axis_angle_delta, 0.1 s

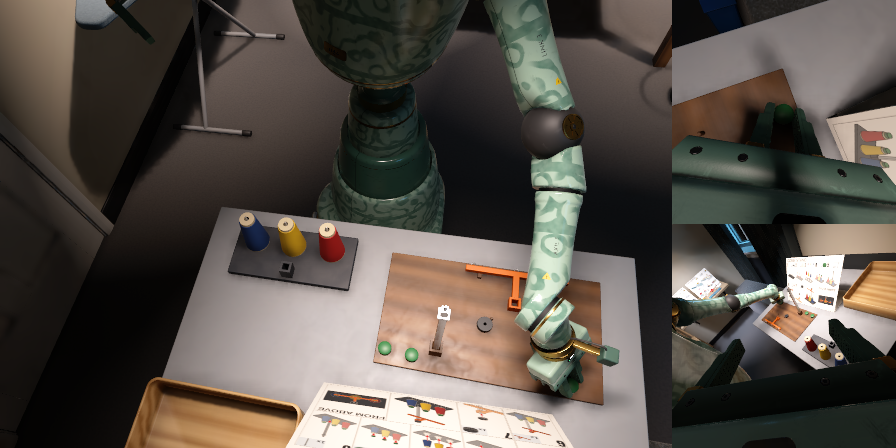R 401 -73 516, 7 91 -40, 96 -18 -23, 110. L 359 708 27, 2 50 -87, 100 -7 -2, 25. Base. Camera 719 589 1020, -31 -38 -87, -64 76 -10

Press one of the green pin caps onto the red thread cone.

right position: 0.0 0.0 0.0
left position: 0.0 -0.2 1.3; rotation: -0.02 0.05 -1.00 0.5; gripper: 0.0
base: 0.0 0.0 0.0
